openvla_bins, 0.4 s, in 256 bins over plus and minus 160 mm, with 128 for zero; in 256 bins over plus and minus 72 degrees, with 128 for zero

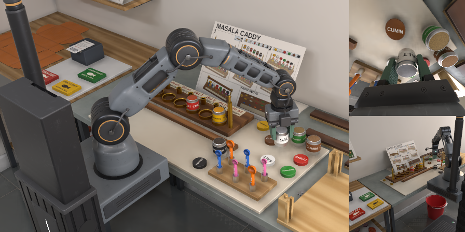R 351 56 1695, 10 83 55, 99 -14 3, 45. Base. Camera 1096, -9 -83 -55

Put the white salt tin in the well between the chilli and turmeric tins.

96 81 168 128 128 128 95 128 128 128
